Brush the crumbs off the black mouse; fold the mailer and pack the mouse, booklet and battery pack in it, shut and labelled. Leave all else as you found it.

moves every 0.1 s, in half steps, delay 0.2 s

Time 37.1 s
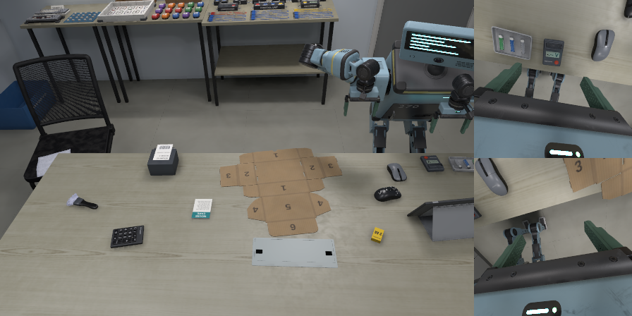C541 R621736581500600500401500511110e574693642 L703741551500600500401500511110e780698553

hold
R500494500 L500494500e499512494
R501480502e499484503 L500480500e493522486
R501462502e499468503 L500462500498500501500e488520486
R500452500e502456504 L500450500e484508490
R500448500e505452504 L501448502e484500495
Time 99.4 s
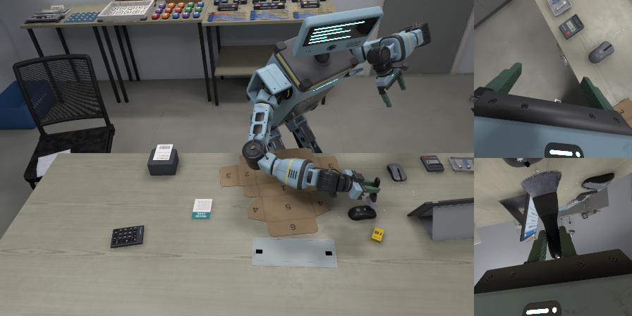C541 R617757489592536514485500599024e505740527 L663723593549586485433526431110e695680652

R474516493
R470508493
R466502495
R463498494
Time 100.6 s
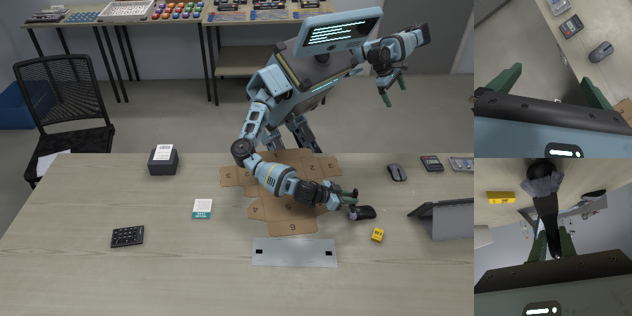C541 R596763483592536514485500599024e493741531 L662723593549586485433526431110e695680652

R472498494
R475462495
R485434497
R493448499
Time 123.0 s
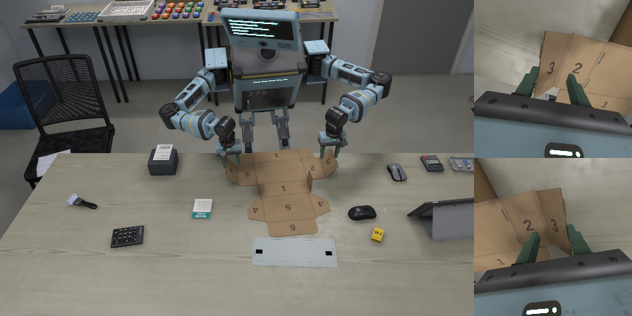C541 R478774550505600500400505494052e412732592 L585773557495600500400495492053e646716608

R518502504 L481504498500500504510
R499484516 L498484514
R493462535 L501464533
R495466561 L494466557499500503490
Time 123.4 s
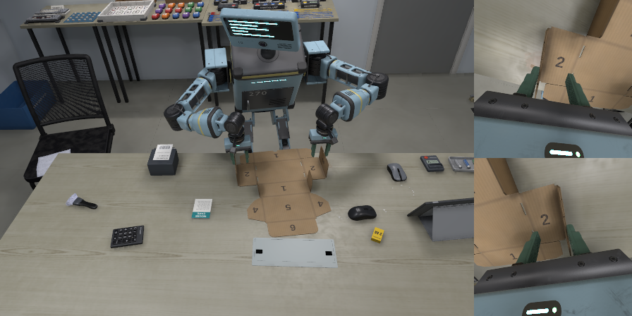C541 R487771551506600500400506494050e418731587 L576770557494600499400494493050e641714604

R503488584 L482488579
R506510591500500500500 L477506586
R507522584 L476516580e514504513
R505550563 L483542563e509512509
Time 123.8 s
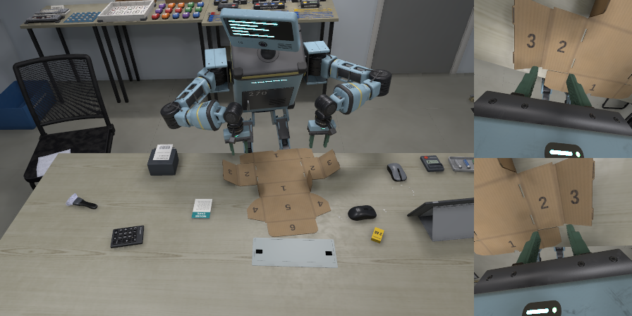C541 R487766563507600500400507494050e414730590 L574765568493600499401493492050e645712608

R503574537 L487566540e504526503
R503586514 L494582519e503538501
R502584504 L497586506e496544497
R500566500 L498568501e496532497
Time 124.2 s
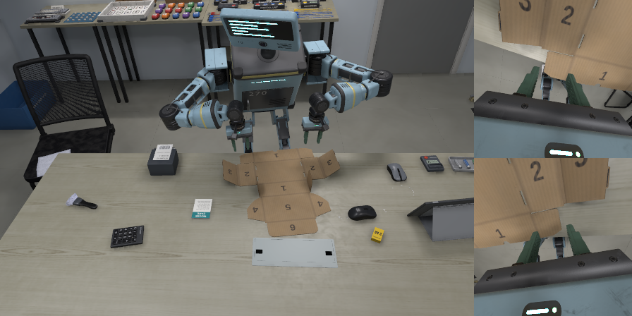C541 R488775577507600500400507494050e411735593 L571774582493600499401493492050e647715610

R500544500 L500546500
R500522500 L501524502
L500508500
hold
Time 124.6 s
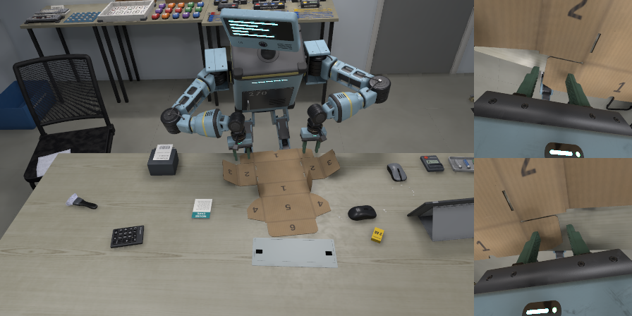C541 R488790577507600500400507494050e411742596 L570788582493600499401493492050e646722609

hold
hold
hold
R511504503 L491500500
R521502505501502497500 L482500500
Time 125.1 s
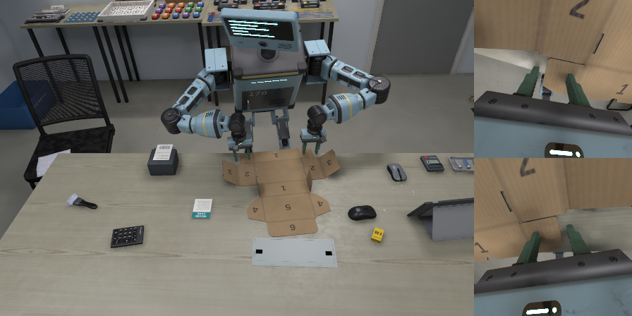C541 R488790577506600500400506494050e411742596 L570789582493600499401493492050e646723609

R526502507 L478500500
R522500504 L481500498
R514496502 L490496498501500502500
R512492501 L493490499
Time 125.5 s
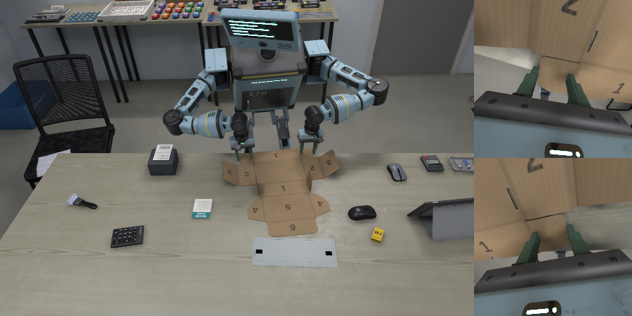C541 R491790578506600500400506495052e413743594 L567789582494600499400494492052e644723607

R512484501 L491484500
R513478503 L491480500
R514474502 L487474500
R519470502 L483470498
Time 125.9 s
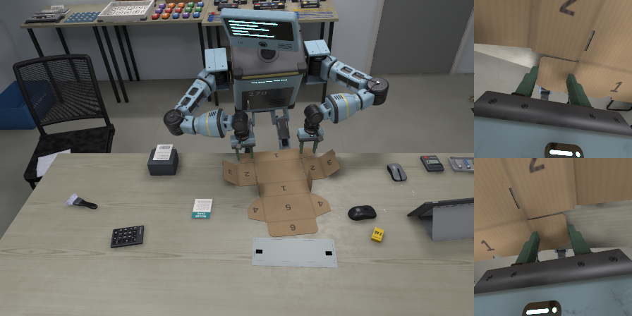C541 R492788578506600500400506495053e414742594 L567787582494600500400494492053e644723607

R525466501 L476468497
R526464502500500496500 L474468498500500504500
R530462502501500488500 L471464497499500512500
R536462504502500477500 L464464496498500521500
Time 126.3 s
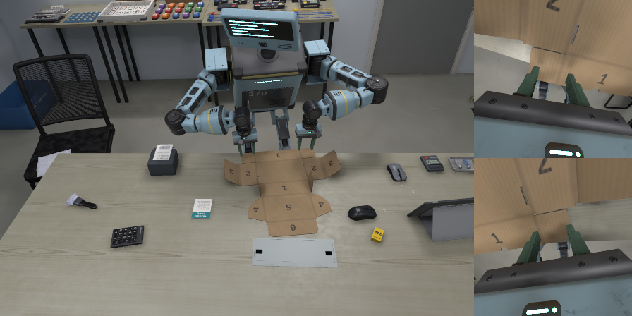C541 R496782578507600500400507494050e417740591 L564781582493600500401493493050e642720605

R543468505502500470500 L458468497496500531500
R547474505504500464500e488508511 L453474495496500536500
R552486505503500462500e487516514 L450486494497500538500
R554498504503500462500 L446498496498500539500e509526513
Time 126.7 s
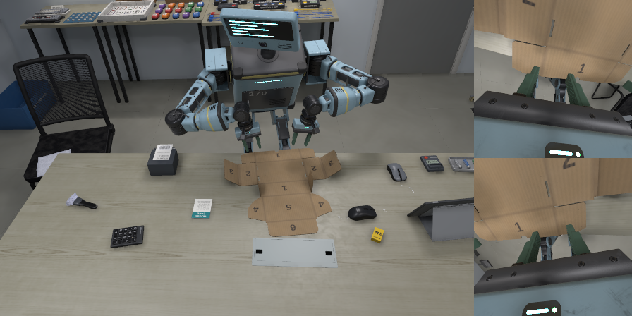C541 R504775578524597501403524495050e417740590 L555774582476597498403475493050e643720605

R551516503503500462500 L449516497497500538500
R544532502503500462500 L455532496497500538500
R530544502503500462500 L470544498497500538500
R517544502503500462500 L484544499496500536500
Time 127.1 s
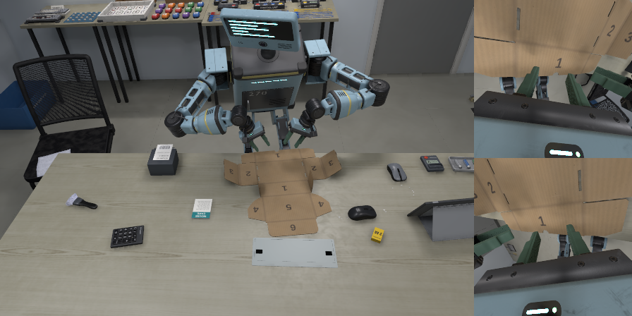C541 R515776579550587503414550495050e415745594 L544775581450586496414450493050e645725608

R505528502502500477500 L496526500496500522500
L500510500
hold
hold
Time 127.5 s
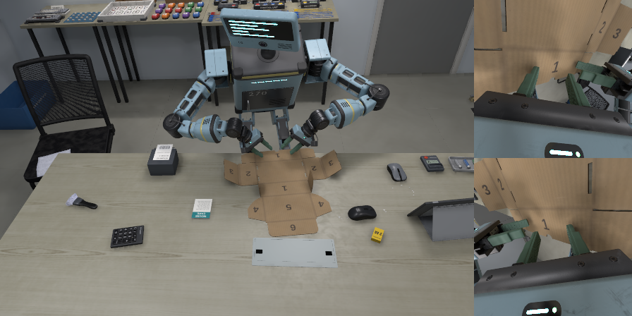C541 R518783579567574504426567496050e410754603 L541782580433574495426433495050e649736615

hold
hold
R498500501
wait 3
R498478501499500512540 L515462499502502479540
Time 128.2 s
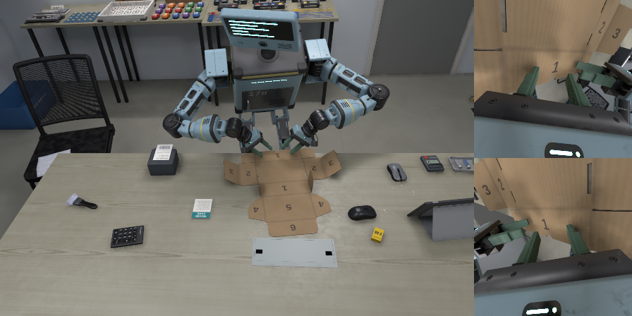C541 R518783579567574504426567496050e410754604 L541782580433574495426433495050e649736615

R496458500498500521540 L529426499504504460540
R493448499497500529540 L533422499508498455540e477416456
R488450499498502530540 L530444502516490465540
R487452496499500532528 L520466503527478486529
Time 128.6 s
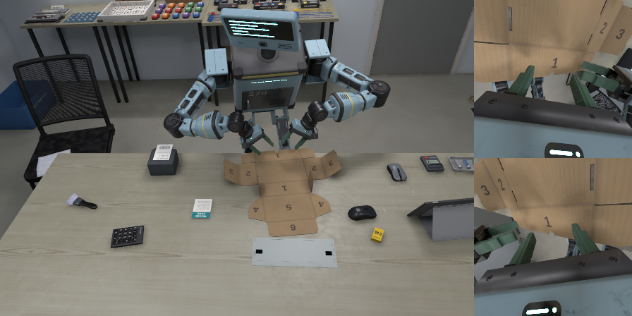C541 R517777579559581503419559495075e412751600 L545772580448585497415448495074e647729611

R484460490497500533500 L509484504534466509500
R484472472495500530500 L505494504538458521500
R482482457493500526500 L505496504540456525500
R480490447494500523500 L505496504540458525500
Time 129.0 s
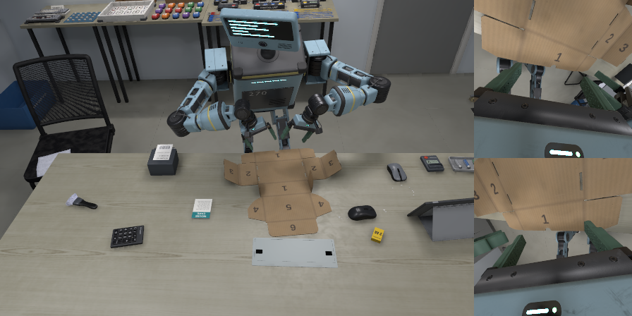C541 R514768578538592501408538495110e420741590 L549766581452588506416456469110e645721608

R481496445494500523500 L506498503537458524500
R481500442493502522500 L507498501537458524500
R483498441493502522500 L507498501537458524500e527512540
R481498442495500521500 L505498502537458524500
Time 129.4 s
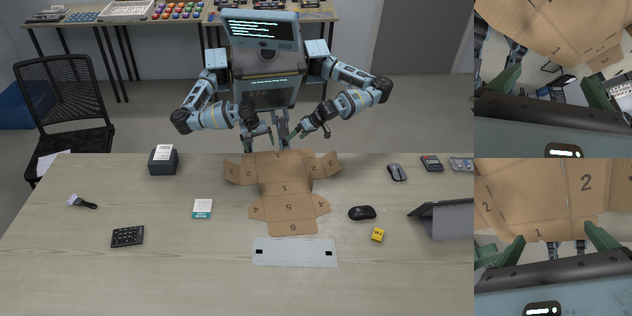C541 R510766567521598498402521494110e425734584 L550765582435575512440458432110e651726615

R482500444493500522500 L505498502537458524500
R482510448493502522500 L506500499537458524500
R485522454494502519500 L505500497537458524500
R490538467495500512500 L504500498539458523500
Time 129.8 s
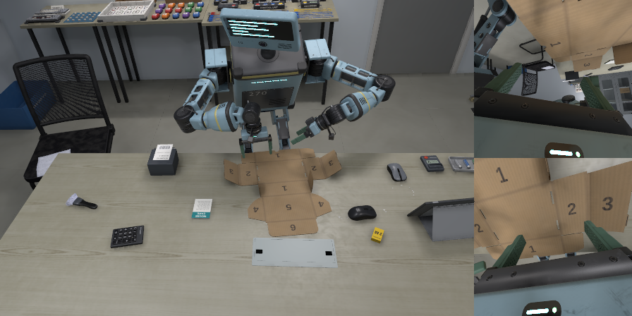C541 R506766555506600494400505494110e431730581 L551765582420559507472473408110e656729624

R496550484 L504506498536462522500
R498556496 L506532499523474515500
R499558498 L509560500510488506500
R500560500 L507578501e496526505
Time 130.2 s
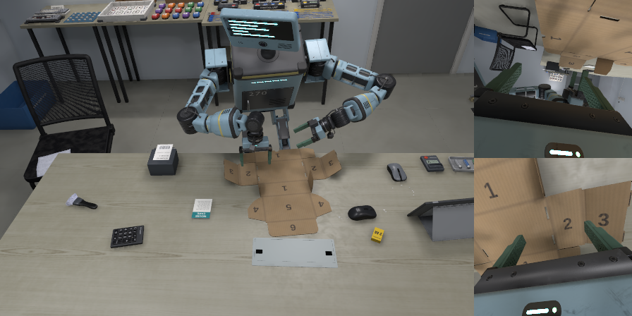C541 R504774549498600491400498494110e434731580 L552766581411545497502498400110e660732632

R500552500 L503576501
R501532502 L500548500
L498518501
L500502500500500500500
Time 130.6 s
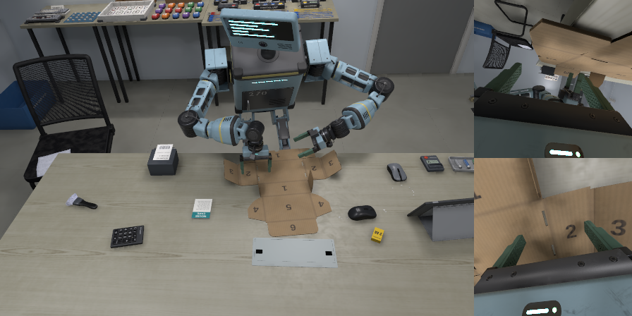C541 R503786549498600491400498495110e433737582 L553781581410544495505500400110e660738634

hold
hold
R497486506502500499460 L506460499497504499460
R490476516502500499460 L512428501495508494460
R484480526503500496460 L514444502485524483460
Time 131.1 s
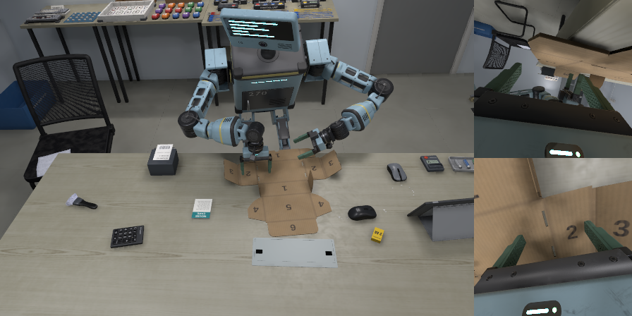C541 R504786549499600491400498495110e433737582 L553782581410544495505500400110e659739634

R481494537503500496460 L513482504476540474460
R478500541505500497500 L515502503470548468500
R476500541505500497500 L518504504467550467500e482476457
R478500541504500495500 L521504502468550469500
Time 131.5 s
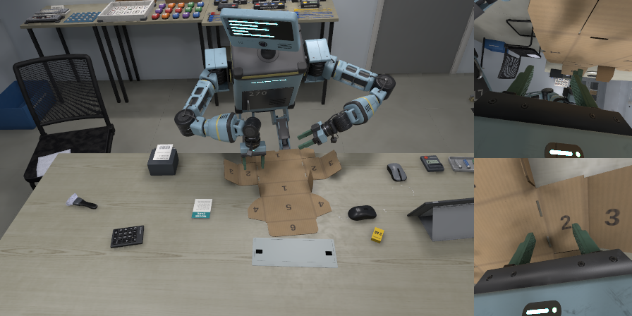C541 R501783554501600493400500494062e429736583 L556772582416553505488490401062e660733631

R479500542 L523506502470550468500
R478500541504500498500 L523508502470548468500
R478500541505500497500 L524506499470550468500
R478500541504500495500 L524506499470550468500
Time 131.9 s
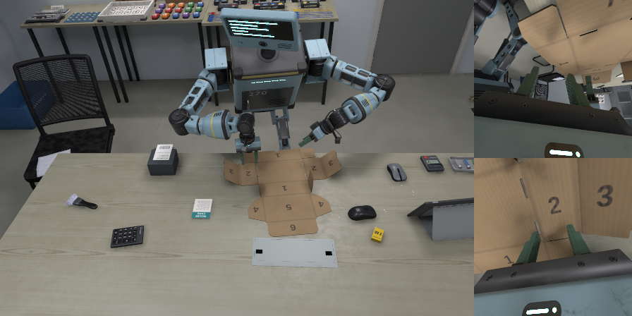C541 R496783563503600495400503494051e422737587 L561773582435574517449475418051e656729623

R477500543504500495500 L523504497467548467500e482470469
R477502543505500497500 L523506497467548467500
R479504538505500497500 L522506495470548468500
R488516524 L521506493470548468500
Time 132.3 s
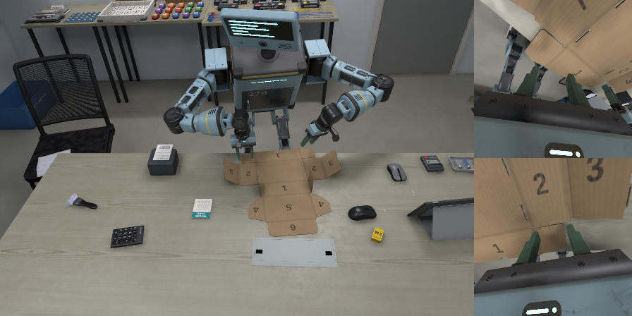C541 R492783572506600498400506494051e415738592 L566774582461591517418474449051e652724616

R495528512 L519512493471546470500
R499528503 L518540495480534479500
R500524500 L514568497489518488500
R500520500 L507570501495506496500
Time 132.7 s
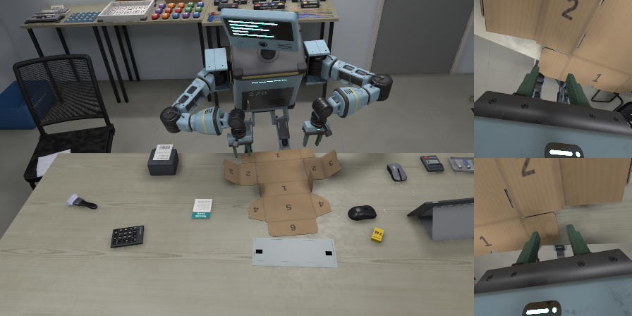C541 R489786578507600501400507495051e411740595 L570776581487599504402488486051e648720611

R500518500 L503554501
L500528500
L500510500
hold
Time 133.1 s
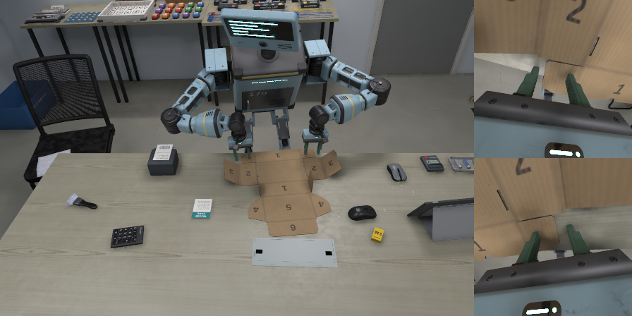C541 R489790578507600500400507495050e411742596 L572789580493600500400493495051e647726611

hold
R514506502 L491504500e495494494
R529502503501502497500 L482502500
R536502504 L478502500
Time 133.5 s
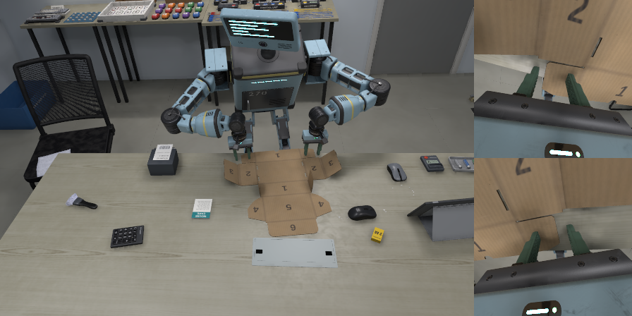C541 R489790578507600500400507495050e411742596 L572790580493600499400493495050e647727611

R526500502 L479500499
R514496502 L484498499
R507492501 L490492498
R507484501 L491484500
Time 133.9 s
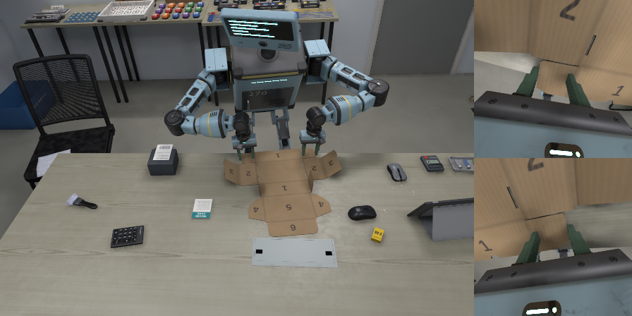C541 R494790578506600500400506496053e415743593 L570790580494600500400494494053e645726608

R509480500 L491478500
R513474500e506484490 L488474499
R516470501 L484470499
R523466502 L477466498
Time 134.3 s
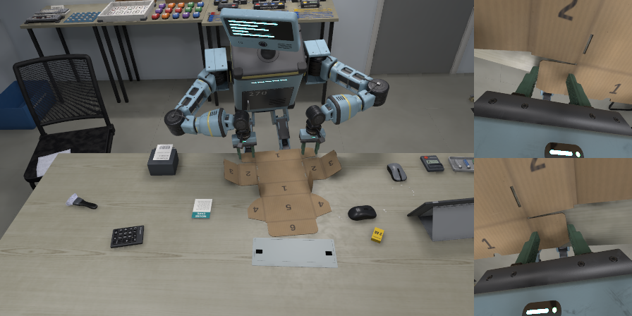C541 R494788578506600501400506496053e415742593 L569787580494600500400494494052e645725608

R530464502 L470464498500500504500
R538464503500500487500 L462464497499500516500
R545466504502500474500 L455466496498500526500
R545470504503500467500 L455468496497498533500
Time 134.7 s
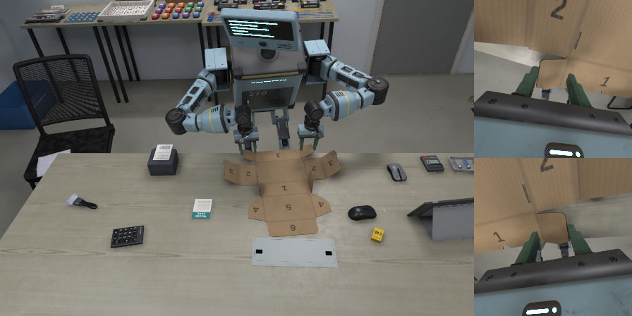C541 R497780579506600501400506496053e419738589 L566780580494600500400494494052e643722606

R548474502501500463500 L452472498497500538500
R554484504502500461500 L449484497497500538500
R555496503502500461500 L446498496497500538500
R551516503503500462500 L449516497497500538500
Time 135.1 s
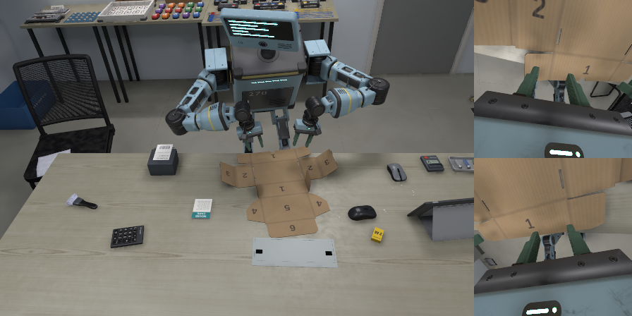C541 R507774579527596501404527496051e418739590 L556774580472596498404472495051e644723607

R545532504503500462500 L455532496498500539500e509546522
R530544502502500461500 L470542498498500539500e517546534
R516544501501500463500 L484544499498500535500
R504528500500500478500 L496528500498500521500
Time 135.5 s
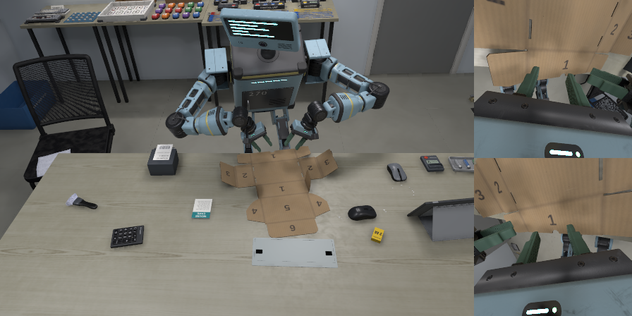C541 R518777580553585503415553497051e416748595 L545776579447584497416447495051e646731611

L500510500
hold
hold
R477484498500500513500 L513482503502498490500
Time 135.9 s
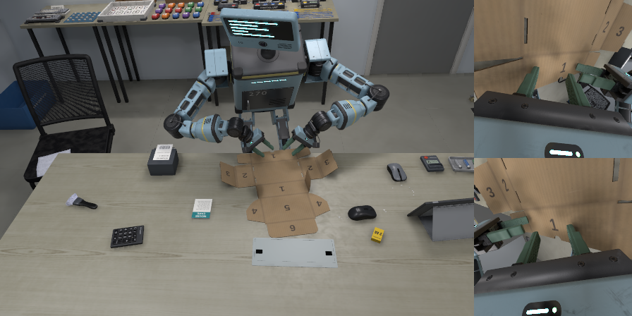C541 R520783579567574503426567496051e411754603 L543782579433574496426433496051e649738617

R453470495499498528500 L530468505502498479500
R425480489496496540500 L547480507504498464500
R406504488495496552500 L559504510505498453500
R395514484495496556500 L565512509505498448500
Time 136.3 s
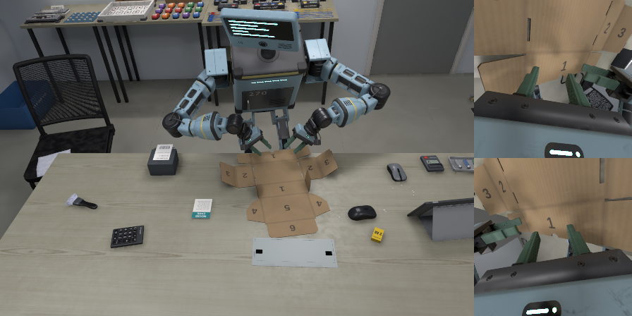C541 R515779579560580503420560496051e410750601 L546779579439579496421439495051e650734616

R398516485495496556500e493456486 L569512512505498448500
R413522489496498549500 L566514511506498450500
R432528490497498538500 L561516509505498453500e483474475
R461538495498498521500 L539526505502498470500e487488484
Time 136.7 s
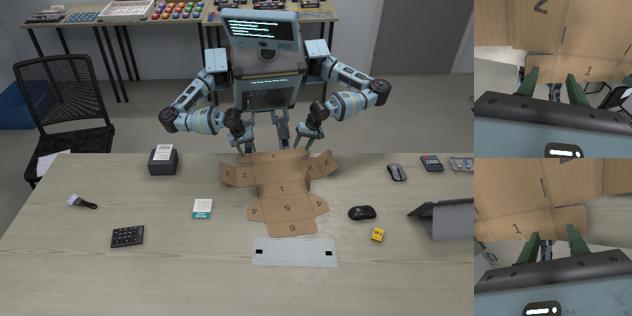C541 R494781577525597502404525492051e408740598 L560780581471596498405470492051e648727612

R486542498 L515534503
R500528500 L504526503
hold
hold
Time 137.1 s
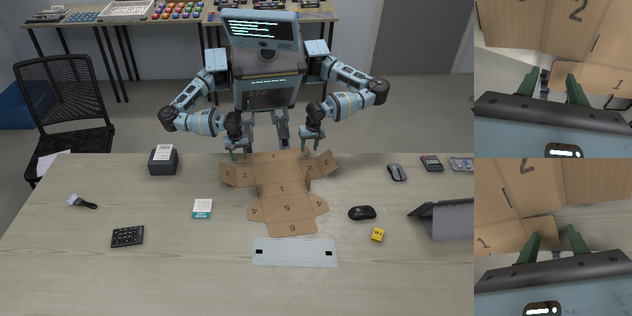C541 R484789576507600500401507491051e407740598 L569786582493600499401493490051e646725609

hold
hold
R512502501 L481502498
R522504500 L465504498
R525504501 L468504499
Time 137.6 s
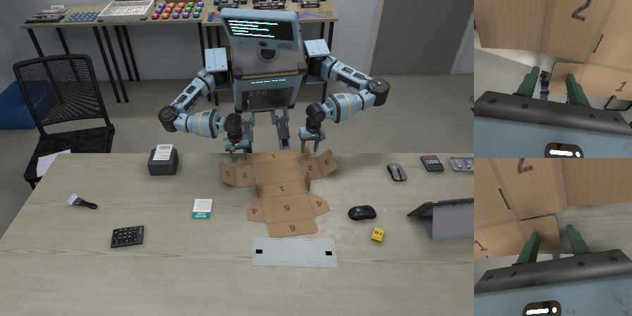C541 R485790576507600500401507491051e408741598 L569787583493600499401493490051e646726609

R522502500 L479500499
R514498502501500497500 L490498498501498502500
R510492502 L492494497500500504500
R510486502500500491500 L490490498499500507500
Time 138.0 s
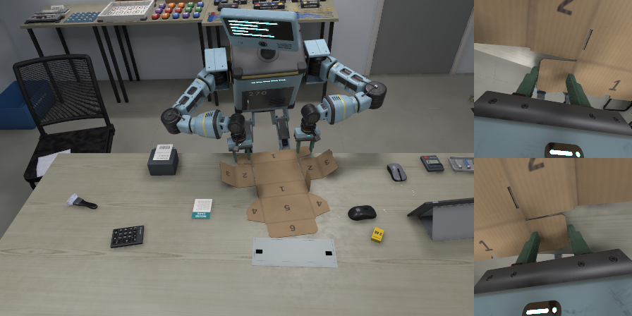C541 R488790576506600501401506491052e411742596 L563787582493600499401493490052e641727605

R512480501501498488500 L490486498497500511500
R514474502502498486500 L487484497497502513500
R519470502502500486500 L486482498499502512500
R523470502501500488500 L481476498499500512500
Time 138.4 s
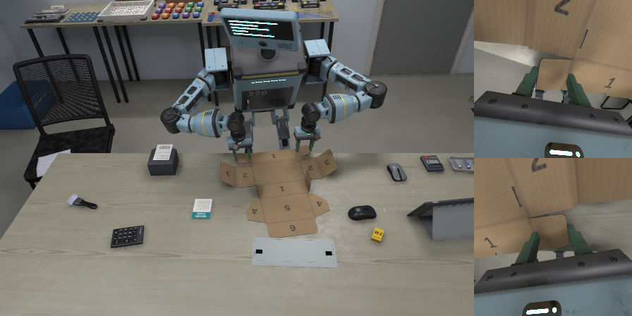C541 R489787576510600501401510491053e410741596 L562785582490600499401490489052e642726606

R524468503501500488500 L479472498497500513500
R529466503502500486500 L473470496498500514500
R531468504502500486500 L469470496498500514500
R540470504502500483500 L460472496499500516500
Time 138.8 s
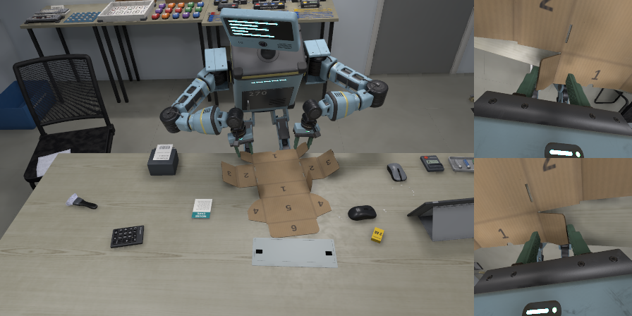C541 R493781576518598502402518491051e410740595 L559780582482598498402482490051e643725606

R547474505502500481500 L453474495498500519500
R553484507502500474500 L447484493498500526500e495506496
R554496508505500466500 L446496492495500534500e504522507
R551514507505500461500 L450514494494500537500
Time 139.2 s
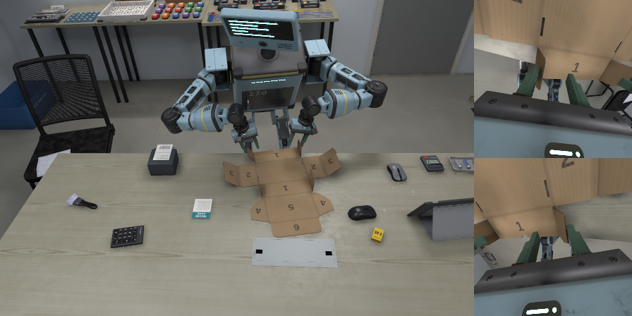C541 R502774577529596503405530492051e413740594 L550774581471596497405470490051e641725605

R545530504505500461500 L455530496495500539500
R531544504505500461500 L470544498497500538500
R516544501502500465500 L486544498496500536500
R504530500502500479500 L496530500498498521500
